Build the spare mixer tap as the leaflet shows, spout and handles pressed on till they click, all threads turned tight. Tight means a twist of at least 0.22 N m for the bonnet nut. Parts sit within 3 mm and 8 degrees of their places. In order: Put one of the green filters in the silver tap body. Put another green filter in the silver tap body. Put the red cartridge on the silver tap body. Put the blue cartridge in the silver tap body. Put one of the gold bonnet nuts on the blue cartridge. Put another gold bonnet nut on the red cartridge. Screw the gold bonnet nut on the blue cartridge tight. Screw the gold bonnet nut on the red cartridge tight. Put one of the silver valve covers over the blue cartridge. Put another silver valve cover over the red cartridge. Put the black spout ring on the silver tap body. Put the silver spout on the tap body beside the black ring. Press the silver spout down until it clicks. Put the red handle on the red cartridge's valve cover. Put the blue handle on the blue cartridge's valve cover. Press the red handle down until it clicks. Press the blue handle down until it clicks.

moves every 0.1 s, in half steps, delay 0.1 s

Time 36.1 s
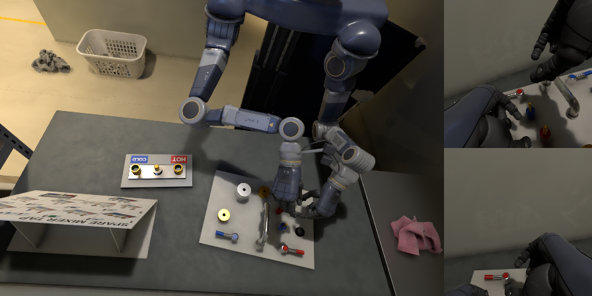C558 R573657298546582465450491414016t515525624i516569625m506543574r490540566l479539559e494643368 L587681305457590506512499599016t515475624i515431625m506457574r490460566l479461560e630680389

R493462485501464506500e473472495 L481518507500498498500
R489474473501464506500e477474496 L489518504
R488490466501464506500e482482499 L492512503
R487504464501464506500e488488500
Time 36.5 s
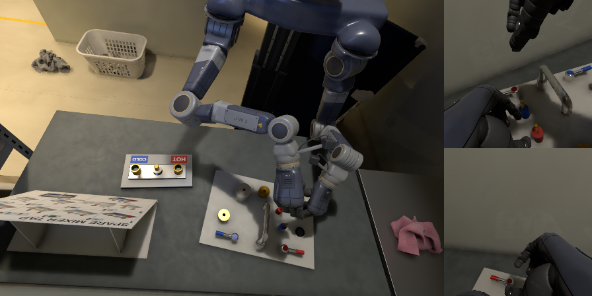C558 R572650294550584480476492403016t515525624i516569625m506543574r490540566l479539559e488637367 L583684306459591505511499599016t515475624i515431625m506457574r490460566l479461560e628681391

R489520472501466506500e492492499
R493532483501466506500
R497540492501464506500
R499542496501464506500
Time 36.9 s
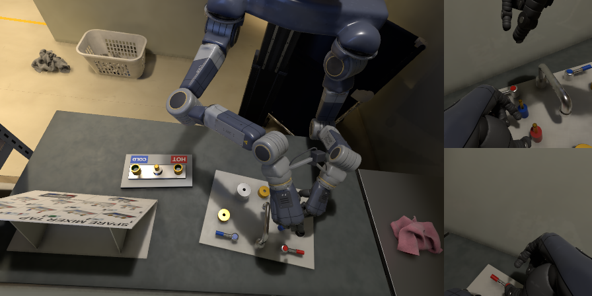C558 R570654288549587495503493400016t515525624i516569625m506543574r490540566l479539559e486635367 L582685306459591505511499599016t515475624i515431625m506457574r490460566l479461560e628682392

R500540498501464506500
R500540498501464506500
R499542496501464506500
R500542498501464506500
